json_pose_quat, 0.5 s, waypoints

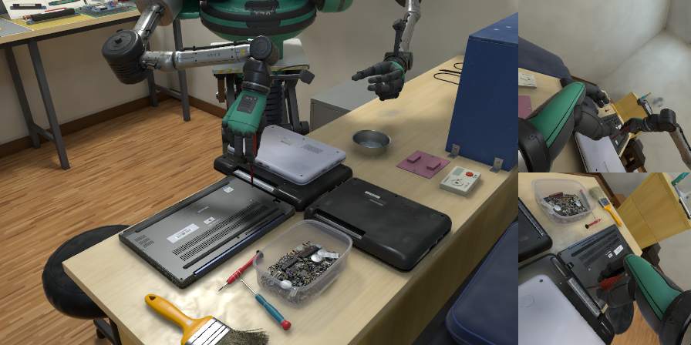R 493 -72 98, -13 0 -99, 85 -52 -11, 9, tips 15 33 124, 23 58 126, 6 56 125, -10 43 56, -22 42 51. L 363 211 206, 37 -93 -2, -93 -36 -3, 42, tips 15 -18 124, 23 -75 126, 6 -75 125, -10 -40 66, -21 -39 60. Base. Camera 1373 -137 584, -85 8 -51, 11 99 -2
{"right": {"position": [0.493, -0.072, 0.098], "rotation": [0.031, -0.870, -0.488, 0.059], "gripper": 0.009, "thumb": [0.015, 0.033, 0.124], "index": [0.023, 0.058, 0.126], "middle": [0.006, 0.056, 0.125], "ring": [-0.010, 0.043, 0.056], "little": [-0.022, 0.042, 0.051]}, "left": {"position": [0.363, 0.211, 0.206], "rotation": [0.385, 0.584, -0.412, 0.584], "gripper": 0.042, "thumb": [0.015, -0.018, 0.124], "index": [0.023, -0.075, 0.126], "middle": [0.006, -0.075, 0.125], "ring": [-0.010, -0.040, 0.066], "little": [-0.021, -0.039, 0.060]}, "base": [0.000, 0.000, 0.000]}

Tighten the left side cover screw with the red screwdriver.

{"right": {"position": [0.491, -0.069, 0.101], "rotation": [-0.003, -0.516, -0.854, 0.063], "gripper": 0.001, "thumb": [0.017, 0.049, 0.119], "index": [0.022, 0.048, 0.121], "middle": [0.006, 0.053, 0.124], "ring": [-0.010, 0.044, 0.056], "little": [-0.021, 0.042, 0.050]}, "left": {"position": [0.363, 0.211, 0.207], "thumb": [0.015, -0.018, 0.125], "ring": [-0.010, -0.041, 0.066]}, "base": [0.000, 0.000, 0.001]}
